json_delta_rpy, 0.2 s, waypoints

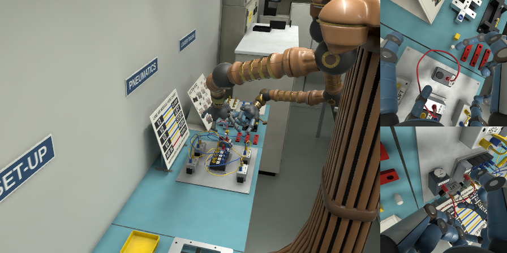R 461 -477 120, 52 57 -63, 46 43 78, 0, tips 0 32 134, 87 0 184, 0 -25 85, -88 0 183. L 550 -428 167, 0 -50 -87, -27 -83 48, 151, tips 0 116 176, 116 0 177, 0 -54 179, -123 0 175. Base. Camera 252 1447 1071, 22 -87 -44, -97 -26 2

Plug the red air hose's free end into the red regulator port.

{"right": {"thumb": {"thumb_x": 0.0, "thumb_y": 8.9, "thumb_z": -25.2}, "index": {"index_x": 13.4, "index_y": 0.0, "index_z": -4.0}, "middle": {"middle_x": 0.0, "middle_y": 1.9, "middle_z": 16.0}, "ring": {"ring_x": -13.2, "ring_y": 0.0, "ring_z": -4.0}}, "left": {"position": {"x": -0.1, "y": 0.0, "z": 0.0}, "grip": 0.78, "thumb": {"thumb_x": 0.0, "thumb_y": 0.4, "thumb_z": 0.4}, "index": {"index_x": -0.3, "index_y": 0.0, "index_z": 0.1}, "middle": {"middle_x": 0.0, "middle_y": -0.4, "middle_z": 0.1}, "ring": {"ring_x": -6.2, "ring_y": 0.0, "ring_z": -4.3}}, "base": {"forward": -0.1, "left": 0.0, "turn_left": 0.0}}
